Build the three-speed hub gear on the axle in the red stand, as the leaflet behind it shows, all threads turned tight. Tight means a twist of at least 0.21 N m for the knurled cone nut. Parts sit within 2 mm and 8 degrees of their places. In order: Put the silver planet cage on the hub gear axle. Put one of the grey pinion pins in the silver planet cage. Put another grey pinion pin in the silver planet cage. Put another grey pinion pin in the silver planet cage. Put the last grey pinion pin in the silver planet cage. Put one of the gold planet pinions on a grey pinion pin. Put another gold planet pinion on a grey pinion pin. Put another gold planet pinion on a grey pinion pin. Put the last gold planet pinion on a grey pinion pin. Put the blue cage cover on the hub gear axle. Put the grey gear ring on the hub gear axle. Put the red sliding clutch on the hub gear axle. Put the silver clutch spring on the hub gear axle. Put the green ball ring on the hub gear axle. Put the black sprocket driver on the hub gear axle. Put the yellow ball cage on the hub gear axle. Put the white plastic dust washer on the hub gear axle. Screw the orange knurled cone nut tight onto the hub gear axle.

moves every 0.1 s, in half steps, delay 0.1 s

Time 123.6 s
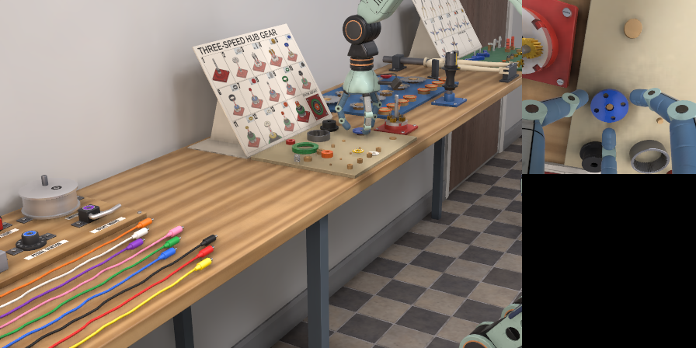C519 R558631709500600500424500435054t500465646i530517647m469518646e605507668

Rt500505500i495497500m504498500
Rt500504500i495497500m504498500
Rt500504500i495497500m504498500
Rt500504500i495497499m504498500
R500502500t500504500i495497499m504497500
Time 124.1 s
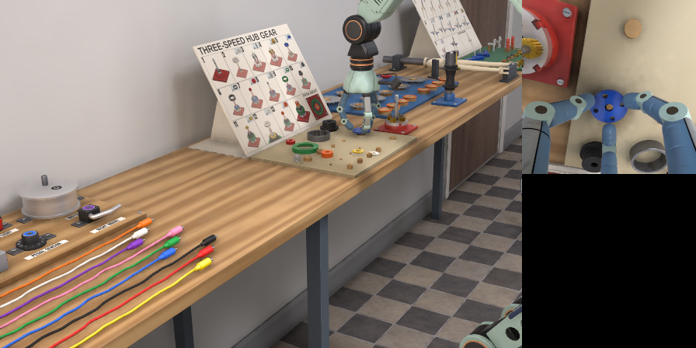C519 R558631709500600500424500435037t500474646i522513647m476514646e605507668

R500502500t500505500i495497500m504497500
Rt500504500i499500500m504497500
Rt500502500m500501500
Rt500504498i494496497m505497497
Rt500508497i488493495m511494495
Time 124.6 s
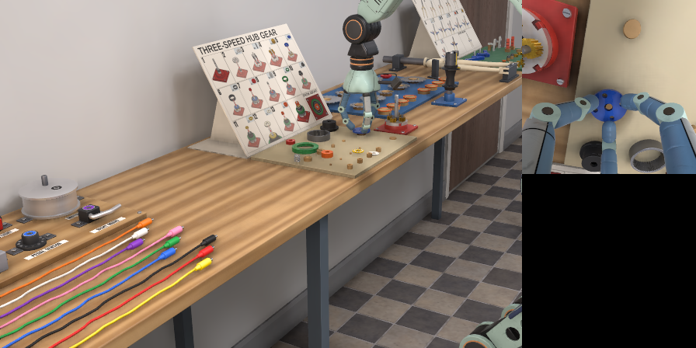C519 R558631709500600500424500435031t500478647i521512647m479513647e605507668

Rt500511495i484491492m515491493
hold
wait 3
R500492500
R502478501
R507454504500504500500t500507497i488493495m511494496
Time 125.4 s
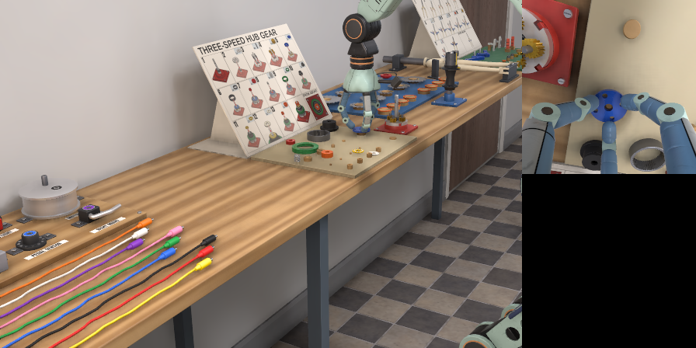C519 R558629709500600500424500435031t500478647i521512647m479513647e606505667

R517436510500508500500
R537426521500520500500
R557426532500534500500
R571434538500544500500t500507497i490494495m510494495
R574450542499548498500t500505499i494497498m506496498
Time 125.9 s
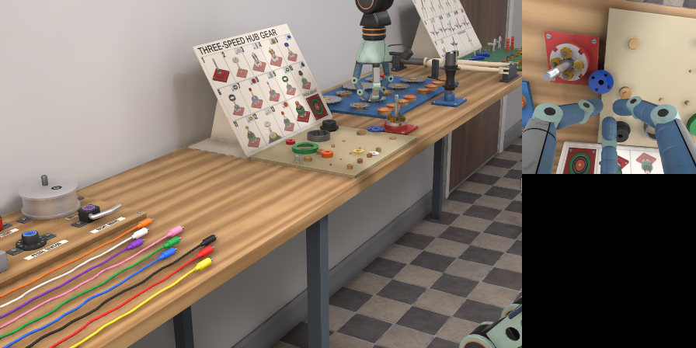C519 R570610715500600500410500456010t500485644i510506642m489507643e618495664

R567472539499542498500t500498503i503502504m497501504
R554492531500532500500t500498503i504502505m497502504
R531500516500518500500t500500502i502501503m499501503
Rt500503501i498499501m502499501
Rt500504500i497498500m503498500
